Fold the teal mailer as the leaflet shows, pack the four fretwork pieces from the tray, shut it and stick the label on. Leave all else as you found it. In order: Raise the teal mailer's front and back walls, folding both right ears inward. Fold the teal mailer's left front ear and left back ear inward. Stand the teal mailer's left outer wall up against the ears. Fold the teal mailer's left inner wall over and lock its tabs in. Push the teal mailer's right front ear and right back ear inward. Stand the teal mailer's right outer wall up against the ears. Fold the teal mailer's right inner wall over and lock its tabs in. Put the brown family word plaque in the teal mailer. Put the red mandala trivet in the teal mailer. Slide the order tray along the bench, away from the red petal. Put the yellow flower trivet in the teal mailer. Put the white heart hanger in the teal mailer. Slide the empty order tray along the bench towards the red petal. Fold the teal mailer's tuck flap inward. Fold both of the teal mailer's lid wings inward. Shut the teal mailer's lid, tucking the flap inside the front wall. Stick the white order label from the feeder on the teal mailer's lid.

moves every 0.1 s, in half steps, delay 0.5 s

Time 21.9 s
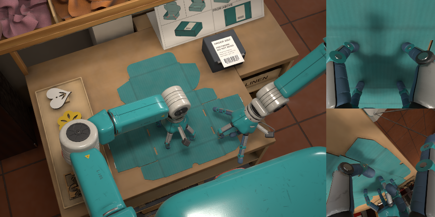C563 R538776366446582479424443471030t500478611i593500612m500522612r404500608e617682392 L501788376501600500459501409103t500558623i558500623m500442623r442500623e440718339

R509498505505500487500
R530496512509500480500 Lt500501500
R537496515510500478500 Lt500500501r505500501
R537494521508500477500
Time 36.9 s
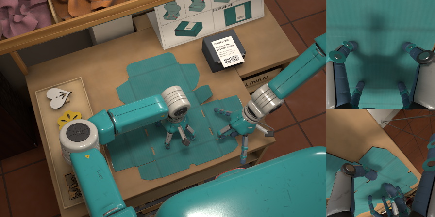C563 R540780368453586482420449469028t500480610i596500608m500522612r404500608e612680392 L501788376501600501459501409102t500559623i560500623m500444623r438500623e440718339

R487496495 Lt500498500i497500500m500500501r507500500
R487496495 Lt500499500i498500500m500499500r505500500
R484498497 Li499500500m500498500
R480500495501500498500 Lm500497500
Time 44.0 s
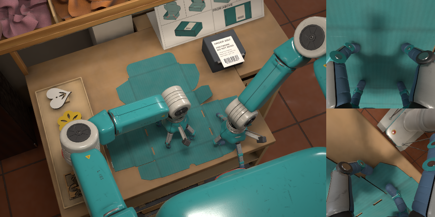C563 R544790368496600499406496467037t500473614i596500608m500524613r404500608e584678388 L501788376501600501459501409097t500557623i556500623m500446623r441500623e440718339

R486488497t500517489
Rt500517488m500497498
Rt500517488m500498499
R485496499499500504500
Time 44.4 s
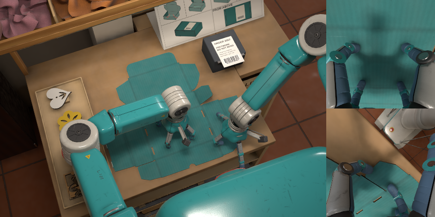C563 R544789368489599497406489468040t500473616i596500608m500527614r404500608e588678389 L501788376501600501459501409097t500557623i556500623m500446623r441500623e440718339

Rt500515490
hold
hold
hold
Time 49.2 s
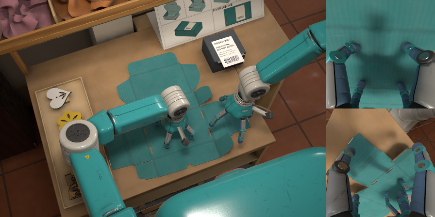C563 R543771379483598495406483469125t500430624i574500623m500568625r426500623e602666387 L501788376501600501458501409099t500558623i556500622m500446623r439500623e440718339

Rt500526505i483500504m500483504r517500504
Rt500524503i483500504m500483503r517500504
Rt500515500i483500502m500483502r517500502
Rt500510499i483500501m500483501r517500501
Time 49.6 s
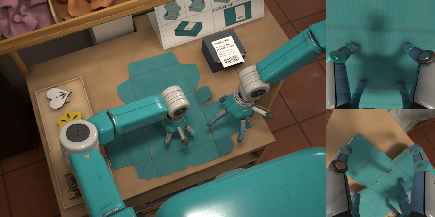C563 R543771379483598495406483469125t500432624i571500623m500570624r428500623e602666387 L501788376501600501458501409099t500558623i556500622m500446623r439500623e440718339

Rt500507498i484500500m500485500r517500500
Rt500507497i488500499m500490499r513500499
Rt500509495i491500498m500493498r510500498
Ri494500498m500495498r507500498
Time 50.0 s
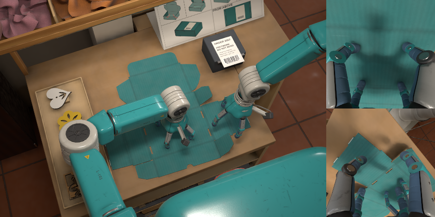C563 R543771379483598495406483469074t500461629i551500628m500549629r448500628e602666387 L501788376501600501458501409099t500558623i556500622m500446623r439500623e440718339

Ri494500498m500495498r506500498
Ri495500498m500495498r505500498
R497500508497502501500i494500497m500494497r506500497
R491502533483518513500m500495497
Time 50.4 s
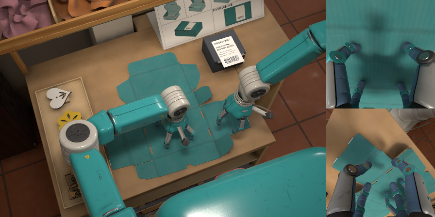C563 R543771379483598495406483469049t500472625i534500628m500534628r466500628e602666387 L501788376501600501458501409099t500558623i556500622m500446623r439500623e440718339

R485506562470538526500
R484510577464546530500
R481510578464546530500
R479510578464546532500
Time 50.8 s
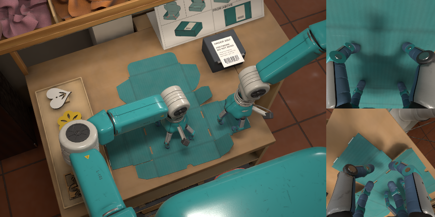C563 R542771380482598493406481472038t500475623i527500624m500527625r474500624e603666387 L501788376502600501458501409099t500558623i556500622m500446623r439500623e440718339

R480508576464548532500
R482510576464548532500
R481508572467544529500
R491506545479528518500
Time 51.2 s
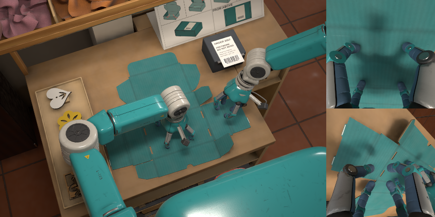C563 R538772396456587479410458512036t500475623i525500623m500525623r475500623e619684392 L501788376501600501458501409099t500558623i556500622m500446623r439500623e440718339

hold
hold
hold
R489514501t500502500i497500500m500498500r502500500
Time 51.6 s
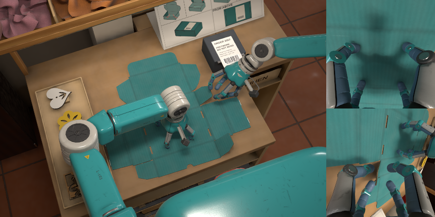C563 R534774410433571477429449548036t500475623i525500623m500525623r475500623e627704393 L501788376501600501458501409099t500558623i556500622m500446623r439500623e440718339

R477526498t500503499i493500498m500494498r506500498e482532502
R470530494502498494500t500502500i498500500m500498500r502500500e471528505
R468526493505500485500t500503499i494500498m500495498r506500498e454500510
R468512493510500472500t500500501i502500501m500502501r499500501
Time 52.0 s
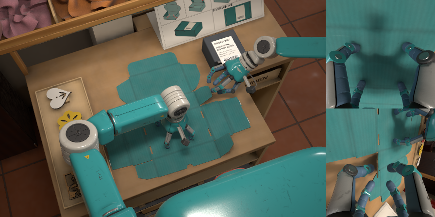C563 R533774412430568477433448553036t500475623i525500623m500525623r475500623e628706393 L501788376501600501458501409099t500558623i556500622m500446623r439500623e440718339

R473500493511500462500t500499501m500502501
R477494494513500458500i503500501r497500501
R480494495515500457500
R482494498514500458500
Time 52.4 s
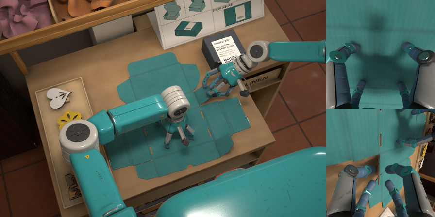C563 R527780411434572478430451552029t500478622i521500623m500521622r479500623e622710394 L501788376501600501458501409099t500559623i556500622m500446623r439500623e440718339

R482494498512500460500e405450482
R482496496512500460500e407462476
R482494496513500462500
R490496499508502477500
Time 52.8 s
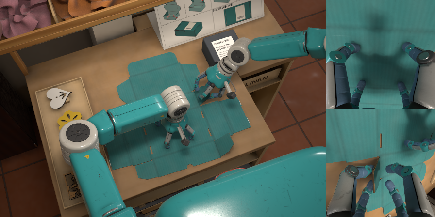C563 R523780409459590486418469548032t500477623i522500623m500523623r477500623e604695395 L501788376501600501458501409099t500559623i556500622m500446623r439500623e440718339

R496498501503500492500
hold
hold
Rt500505500i495500500m500496500r505500500
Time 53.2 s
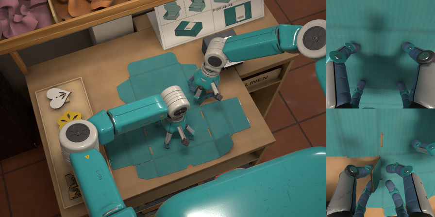C563 R520780408487599495412491546032t500477623i523500623m500523623r477500623e584687391 L501788376501600501458501409099t500559623i556500622m500446623r439500623e440718339

Rt500506500m500495500
Rt500501500i494500500m500495500r506500500
Ri494500500m500495500r506500500
Ri494500500m500495500r504500500
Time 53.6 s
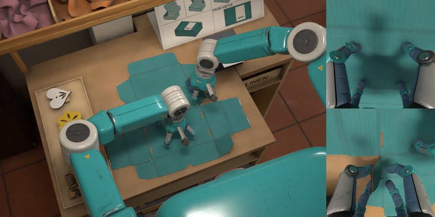C563 R519780408490599497411493546032t500477623i523500623m500523623r477500623e582687390 L501788376501600501458501409099t500559623i556500622m500446623r439500623e440718339

Ri494500500m500495500r501500499
Ri494500500m500494500
Ri494500499m500494499
Ri493500500m500494500
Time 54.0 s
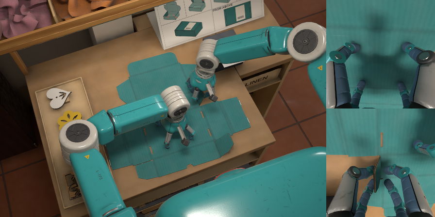C563 R519780408490599497411493546025t500480624i517500624m500518623r482500624e582687390 L501788376501600501458501409099t500559623i556500622m500446623r439500623e440718339

Ri494500500m500494500
Ri494500500m500495500
Rt500501500i497500499m500495499
Rt500508497i488500493m500489494r510500496
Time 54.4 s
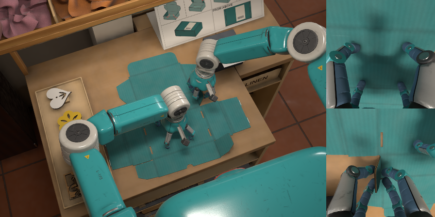C563 R519780408490599496411493546019t500479624i510500624m500511623r482500623e582687390 L501788376501600501458501409099t500559623i556500622m500446623r439500623e440718339

Rt500514494i480500486m500481487r519500490
Rt500516491i475500480m500476481r524500485
Rt500509495i479500484m500480485r516500490
Rt500503498i482500488m500484489r511500494
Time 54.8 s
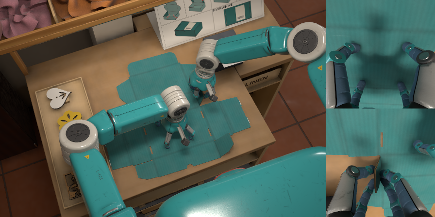C563 R519780408490599496411493546016t500479623i506500625m500508625r482500623e582687390 L501788376501600501458501409099t500559623i556500622m500446623r439500623e440718339

R503494497506500502500
R504492489511500504500
R507490481517500506500
R509490475521500505500t500505498i481500487m500483488r512500493
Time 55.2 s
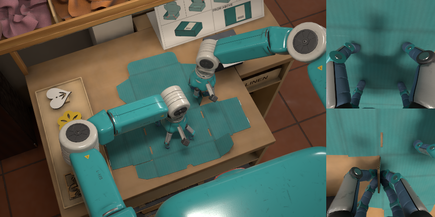C563 R519780408490599496411493546004t500488620i505500623m500506623r489500620e582687390 L501788376501600501458501409099t500559623i556500622m500446623r439500623e440718339

R510490472523500506500t500506497i479500485m500480487r514500492
R511494468523500506500t500508496i477500483m500478485r516500490e474446470
R512498464525500507500t500508495i476500481m500477483r517500489e469456468
R514504460525500507500e468468470
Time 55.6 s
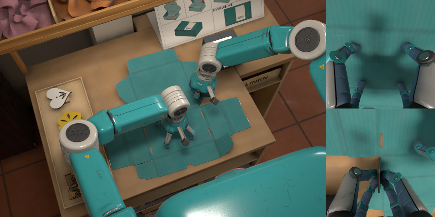C563 R520779406487599505412487545005t500488620i505500623m500506623r489500621e582682389 L501788376501600501458501409099t500559623i556500622m500446623r439500623e440718339

R514512458523500508500i476500482r516500490e481494487
R512518460523500508500e501524511
R511524463523500508500
R509530469523500508500r515500492
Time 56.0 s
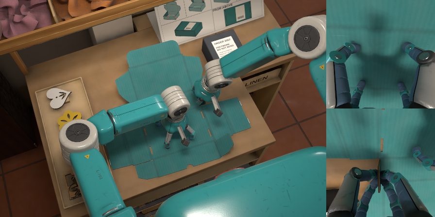C563 R522778401482596523413474541004t500488620i505500623m500506623r490500620e577670382 L501788376501600501458501409099t500559623i556500622m500446623r439500623e440718339

R507534473523500508500i476500482
R505536479521498507500
R502528488511498504500
hold
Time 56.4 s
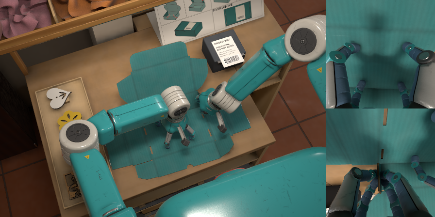C563 R524779395476588541415461535004t500489620i505500623m500506622r490500619e576672383 L501788376501600501458501409099t500559623i556500622m500446623r439500623e440718339

hold
R497498509487500495500t500505497i481500488m500483489r511500494
R497488516477502492500t500502499i493500496m500494497r504500498
R495480521474502491500t500499500i501500500m500501500r499500500
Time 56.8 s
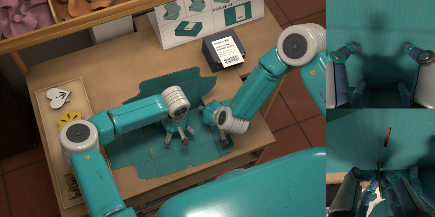C563 R525784391471579554417451528004t500489620i505500623m500506622r490500620e573681385 L501788376501600501458501409099t500559623i556500622m500446623r439500623e440718339

R495478521474500491500t500498500i502500500m500502500r498500500
R495476513475500491500t500497500i503500499m500502499r497500500e518472498
R498472499479500495500t500496500i503500499m500503499r496500500e518474498
R505464480484500497500t500487502i517500499m500515500r487500502
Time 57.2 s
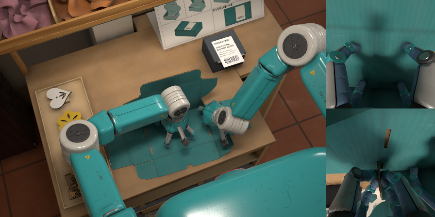C563 R525782392474583548416455531005t500488620i505500623m500507623r490500620e575677384 L501788376501600501458501409099t500559623i556500622m500446623r439500623e440718339

R512458470487500500500t500485502i516500500r485500502 L499526496
R532470475476496513500t500491502r485500502
R551484486466494526500t500500501r494500501
R558492492462492529500t500503501r502500501e623512530
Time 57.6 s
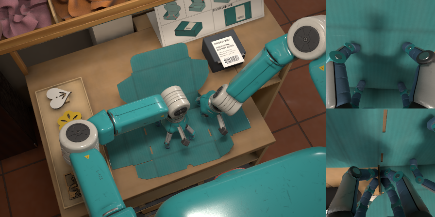C563 R524778393479592533414467538011t500485620i509500623m500510622r486500620e578670383 L501788376501600501458501409099t500559623i556500622m500446623r439500623e440718339

R554494491463492527500e617522522
R547496493466494526500e619540518
R540496495470494526500e632570516
R538496494471494524500
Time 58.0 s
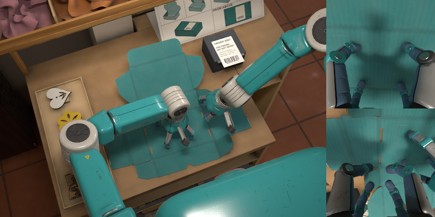C563 R531771388470594516416466542037t500473622i524500623m500523623r471500623e592665385 L501788376501600501458501409099t500559623i556500622m500446623r439500623e440718339

R537502479475494523500
R530512451485496526500
R520520431491498526500
R515524425491500526500
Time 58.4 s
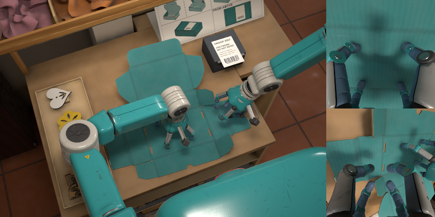C563 R540770386451587491422460548035t500475623i524500623m500524623r475500623e620674389 L501788376502600501458501409099t500559623i556500622m500446623r439500623e440718339

R512518441493500521500
R508508471
hold
hold
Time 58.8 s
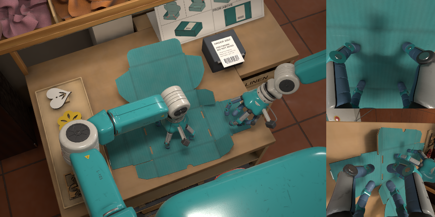C563 R547772376436574479429452551035t500475623i524500623m500524623r475500623e639688387 L501788376502600501458501409099t500559623i556500622m500446623r439500623e440718339

hold
Re507510498
Re517520495
Re517526493
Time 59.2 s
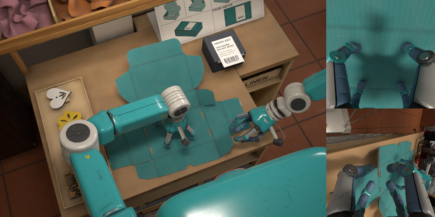C563 R548774368429567477433448553035t500475623i524500623m500524623r475500623e642692387 L501788376502600501458501409099t500559623i556500622m500446623r439500623e440718339

Re520530492
R492506499t500501499i498500499m500498499r503500499e509530499
R479518493500502500500t500506498i492500497m500491497r509500497e486532510 Le501514498
R469528485501502496500t500501499i498500499m500497499r503500499e474544514
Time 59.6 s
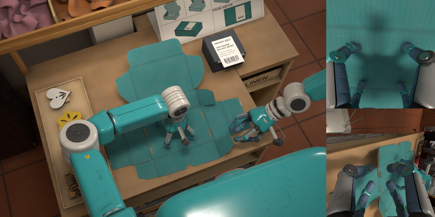C563 R548774368429567477433448553035t500475623i524500623m500524623r475500623e643694386 L501788376501600501458501409099t500559623i556500622m500446623r439500623e440718339

R465528486504502489500t500505498i492500497m500492497r508500497e467548516
R467520493507502479500t500498502i503500502m500503502r497500502e458540517
R472506497509502467500t500501500i499500500m500498500r502500500e443512523
R476498496512500460500t500505498i493500497m500493497r508500497e421486528
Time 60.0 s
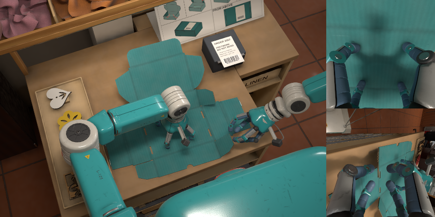C563 R546776367429567477433448553031t500477622i522500622m500522622r478500622e644701386 L501788376502600501458501409099t500559623i556500622m500446623r439500623e440718339

R476492496514500458500t500499501i503500501m500504501r497500501
R479494495517502457500r494500502
R481494493522502461500r491500503
R483496494527502465500r493500502
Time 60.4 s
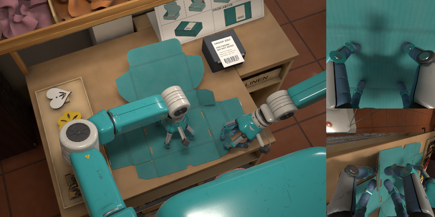C563 R540781365441578481426456552027t500479622i520500622m500519622r481500622e635708390 L501788376501600501458501409099t500559623i556500622m500446623r439500623e440718339

R483496494529502466500i501500501r496500501
R486496497524502472500r501500500
R492498499513502486500
hold
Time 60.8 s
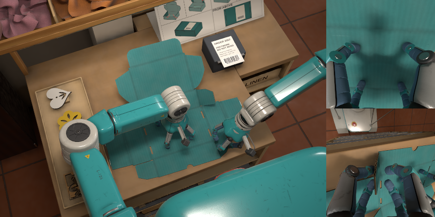C563 R536780363467594493416474548030t500478623i522500622m500522623r478500623e614702395 L501788376502600501458501409099t500559623i556500622m500446623r439500623e440718339

hold
hold
Rt500504500i496500500m500497501r505500500
Rt500506500i495500500m500496501r506500500
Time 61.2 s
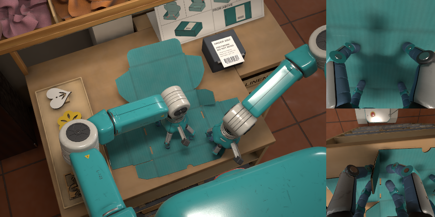C563 R533780363486598510413483546032t500477623i523500623m500523623r476500624e596698394 L501788376501600501458501409099t500559623i556500622m500446623r439500623e440718339

Rt500501500i495500500m500495500r507500499
Ri494500499m500494499r507500499
Ri494500499m500494499r502500499
Ri495500500m500495500
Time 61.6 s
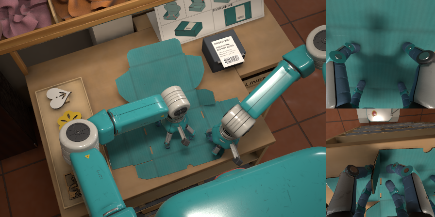C563 R533780363486598510413483546031t500478623i522500623m500522623r477500624e596698394 L501788376501600501458501409099t500559623i556500622m500446623r439500623e440718339

Ri496500500m500495500
Ri496500500m500495500
Ri495500500m500495500
Ri495500500m500495500
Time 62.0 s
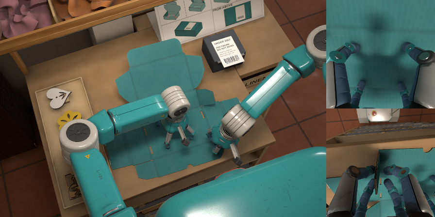C563 R533780363486598510413483546024t500479624i515500623m500516623r482500624e596698394 L501788376502600501458501409099t500559623i556500622m500446623r439500623e440718339

Ri495500500m500495500
Ri495500500m500494500
Rt500501499
Rt500507497i491500494m500490494r510500496
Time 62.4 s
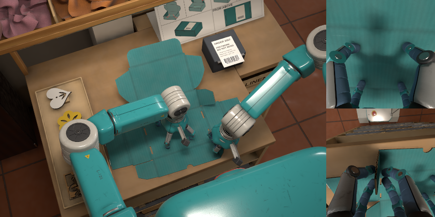C563 R533780363486598510413483546018t500479623i511500623m500511623r481500623e596698394 L501788376502600501458501409099t500559623i556500622m500446623r439500623e440718339

Rt500513494i482500487m500482486r519500490
Rt500516492i477500482m500476481r524500486
Rt500509495i480500485m500480485r516500490
Rt500503499i485500490m500484489r511500494
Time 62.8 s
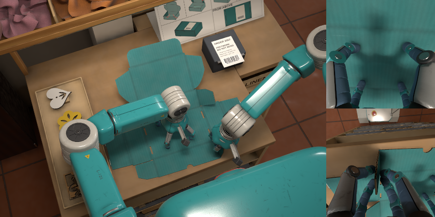C563 R533780363486598510413483546015t500479623i507500624m500507625r481500623e596698394 L501788376502600501458501409099t500559623i556500622m500446623r439500623e440718339

hold
R498494506496500499500
R496492511491500497500
R495490520487500495500e509488499
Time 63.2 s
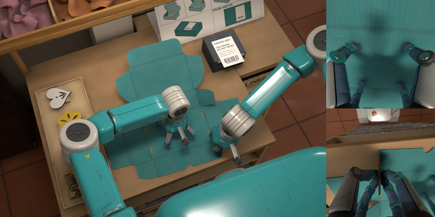C563 R533780363486598510413483546003t500489619i505500622m500505623r489500620e596699394 L501788376501600501458501409099t500559623i556500622m500446623r439500623e440718339

R493488525483500494500t500504498i483500489m500483488r512500493
R491488533480500495500t500506497i481500487m500481487r514500492
R489490537480500495500t500507496i479500485m500479485r516500490
R486494540479500495500t500507496i478500484m500478484r517500489
